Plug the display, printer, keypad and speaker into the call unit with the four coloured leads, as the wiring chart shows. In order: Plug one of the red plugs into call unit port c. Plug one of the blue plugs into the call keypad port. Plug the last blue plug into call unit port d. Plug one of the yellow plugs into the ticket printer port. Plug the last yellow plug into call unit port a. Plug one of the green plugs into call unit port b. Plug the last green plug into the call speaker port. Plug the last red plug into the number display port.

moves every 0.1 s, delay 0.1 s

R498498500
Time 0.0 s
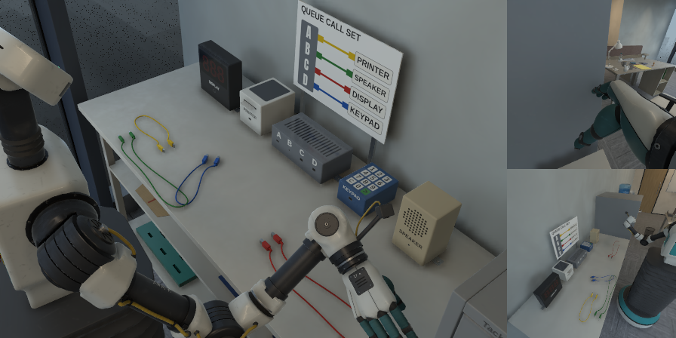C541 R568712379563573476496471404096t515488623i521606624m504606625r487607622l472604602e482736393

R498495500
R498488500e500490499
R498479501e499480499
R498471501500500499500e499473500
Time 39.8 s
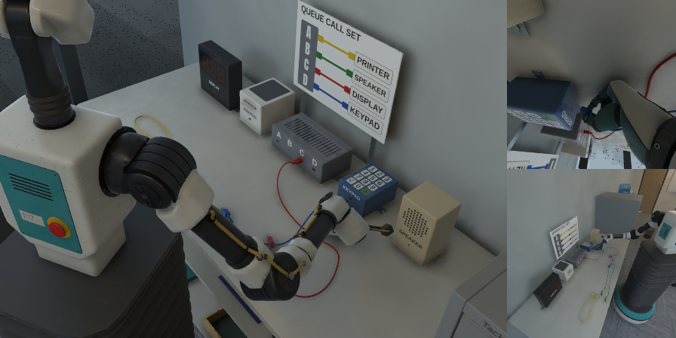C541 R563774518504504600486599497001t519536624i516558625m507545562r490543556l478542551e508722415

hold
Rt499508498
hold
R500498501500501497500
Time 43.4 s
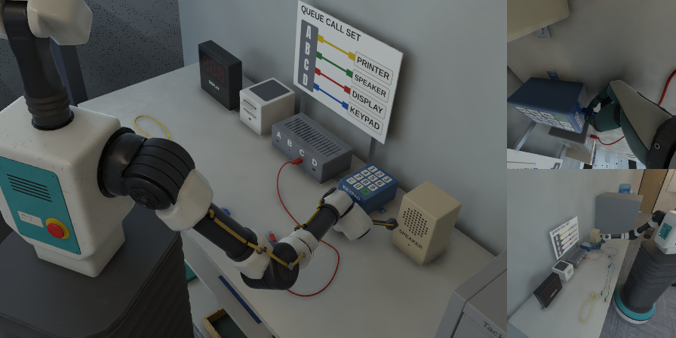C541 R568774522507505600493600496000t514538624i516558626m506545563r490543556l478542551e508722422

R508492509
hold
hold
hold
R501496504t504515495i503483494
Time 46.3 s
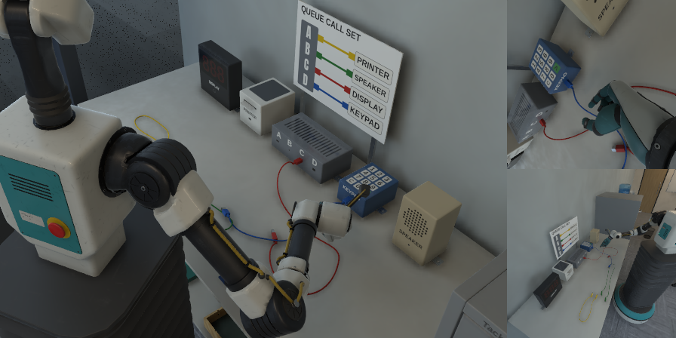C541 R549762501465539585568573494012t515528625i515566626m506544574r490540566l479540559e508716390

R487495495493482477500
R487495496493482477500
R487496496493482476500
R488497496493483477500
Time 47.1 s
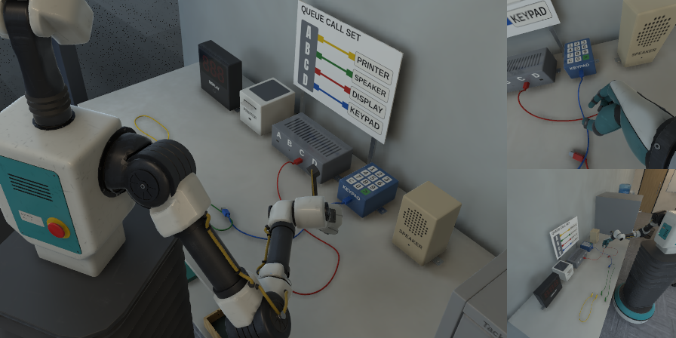C541 R541761496465574558594526523012t515528625i515566626m506544574r490540566l479540559e501720388

hold
hold
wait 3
R500498502
hold
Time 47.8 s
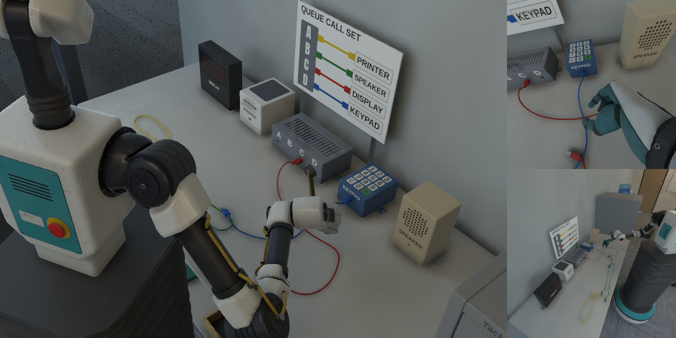C541 R541762496466574557594525524012t515528625i515566626m506544574r490540566l479540559e501720387

R499499501
hold
hold
B499503504
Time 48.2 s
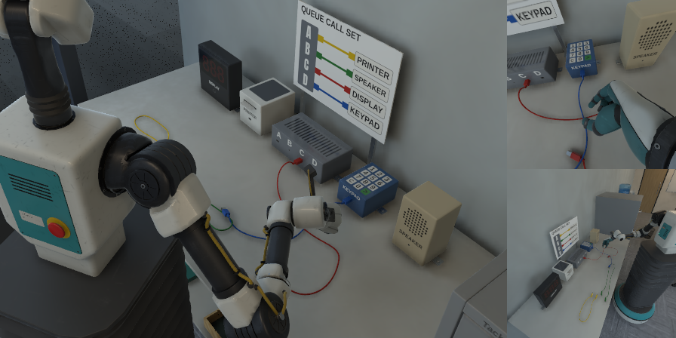C541 R541761496466574557594525524012t515528625i515566626m506544574r490540566l479540559e501720388

B497512514
B493525528
B489537540
B487544548
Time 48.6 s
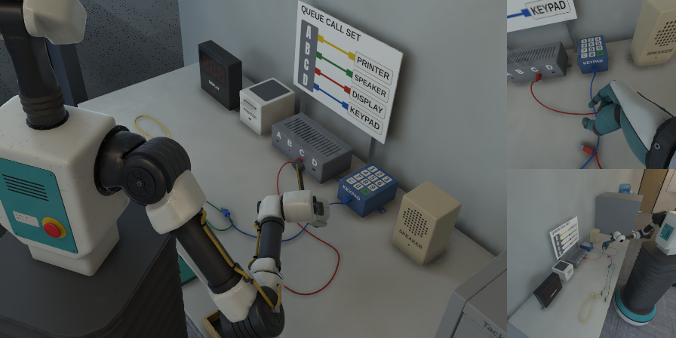C541 R526762507461574554592525532012t515528625i515566626m506544574r490540566l479540559e493721396

B487546550
B487544549
B489537542
B492527530
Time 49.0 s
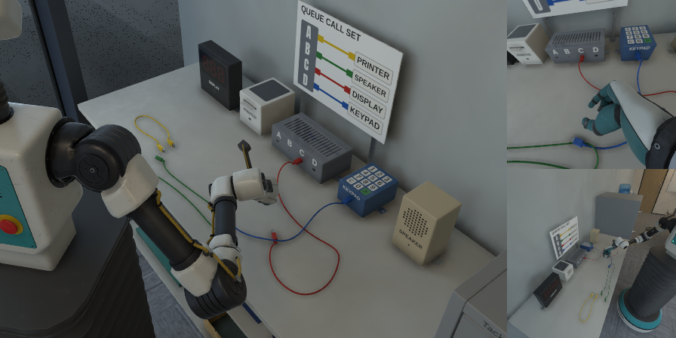C541 R496761522455575549587524543012t515528625i515566626m506544574r490540566l479540559e482720406

B496513515
hold
hold
hold
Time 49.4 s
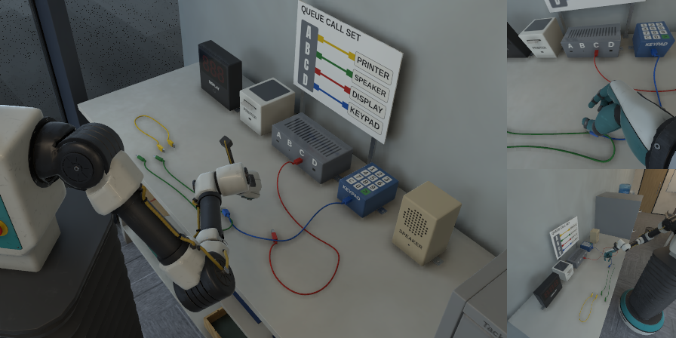C541 R488761525453574547585524547012t515528625i515566626m506544574r490540566l479540559e476720410

hold
hold
hold
hold
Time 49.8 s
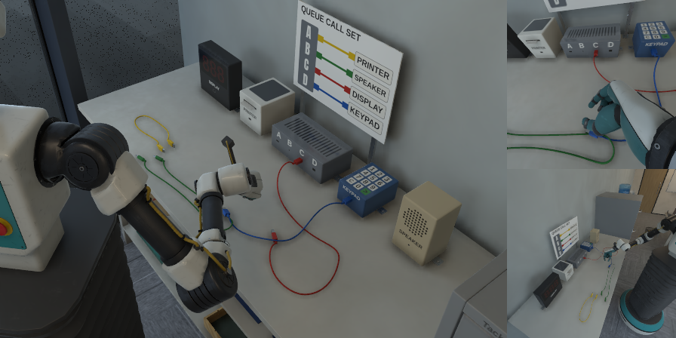C541 R488761526453574547585524547012t515528625i515566626m506544574r490540566l479540559e476720410

hold
hold
hold
R495499496498500496500
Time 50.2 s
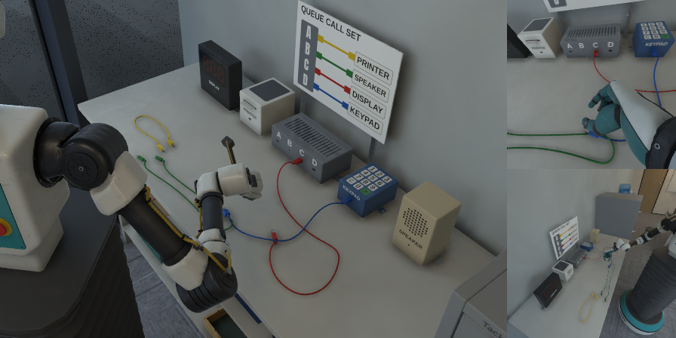C541 R488762525453574547585525547012t515528625i515566626m506544574r490540566l479540559e476720410

R490500491497501492500
R485504487495501487500
R483506484493501484500
R482509483493502484500
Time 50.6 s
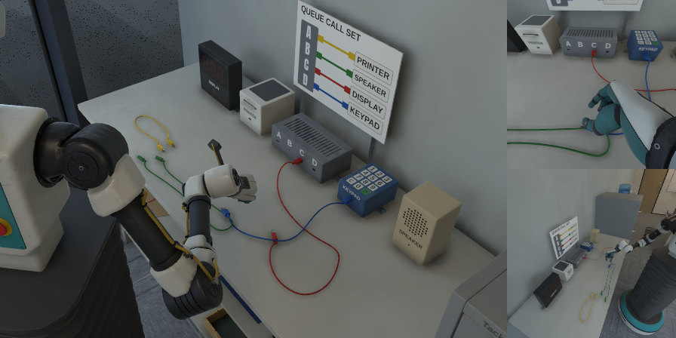C541 R484763521464583543588515545012t515528625i515566626m506544574r490540566l479540559e469724409

R483512483493502485500
R487516487494501488500
R492517493496500492500
R496511497
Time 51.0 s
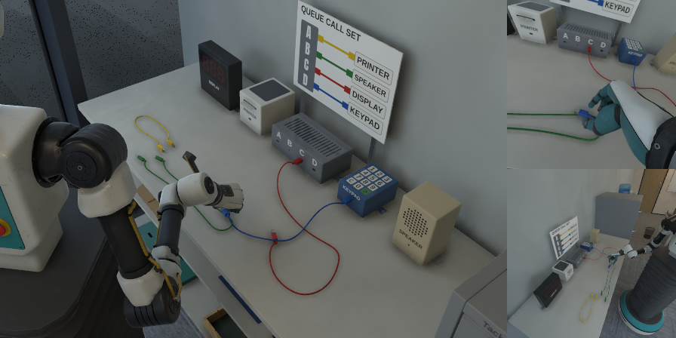C541 R479769514482592536591501542012t515528625i515566626m506544574r490540566l479540559e449732408

hold
hold
hold
R503502506494500503500
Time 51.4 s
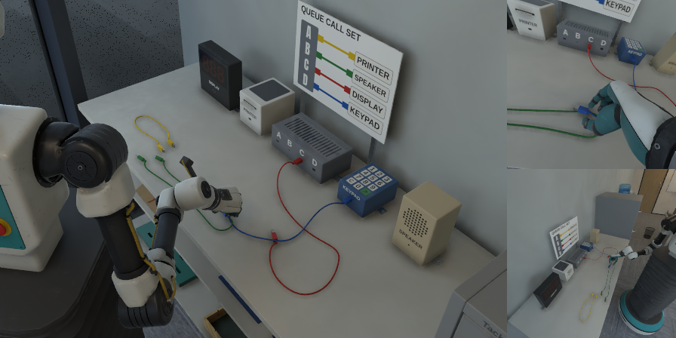C541 R479771514483592535591500542012t515528625i515566626m506544574r490540566l479540559e445733408

R506506512487501505500
R508508515484500507500
R507509514484500507500
R505510508490500504500
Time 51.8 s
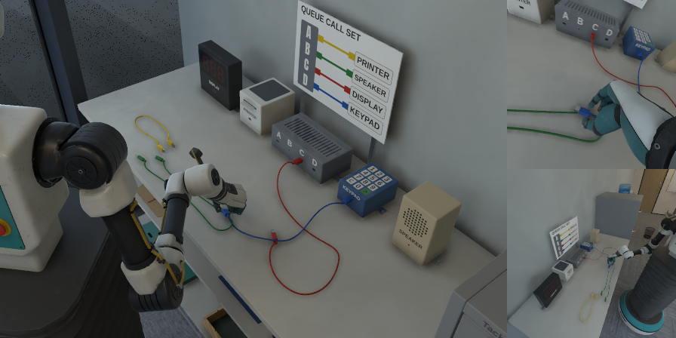C541 R482775518475595516590517540012t515528625i515566626m506544574r490540566l479540559e450735422

R501512503496500501500
R499512499
R499508500
R499504500
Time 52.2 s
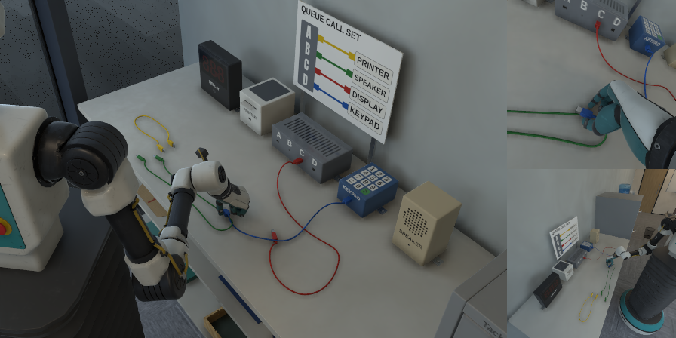C541 R482780518474596512590519540012t515528625i515566626m506544574r490540566l479540559e450735425

hold
hold
Rt500506500i500494500
hold
Ri501494500
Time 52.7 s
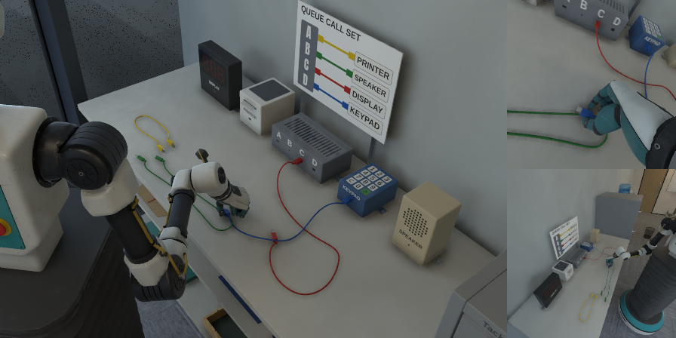C541 R482780519474596513590519540008t515530625i515563626m506544574r490540566l479540559e449735425

Rt500505500i501494500
Rt500504499i501495499
Rt500510497i501490497m500500498r500500498l500500498
Rt501515494i502486494m500500497r500500497
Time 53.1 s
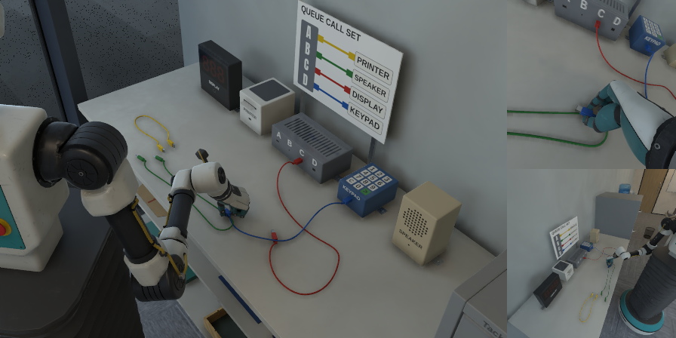C541 R482780519474596513590519540004t515532625i516560626m506544574r490540566l479540559e449735425

Rl500500497
Rt502517495i503485495m500500497r500500497
Rt501512497i502489497m500500497r500500497l501501498
Rt501508498i501493498m500500497l501501498
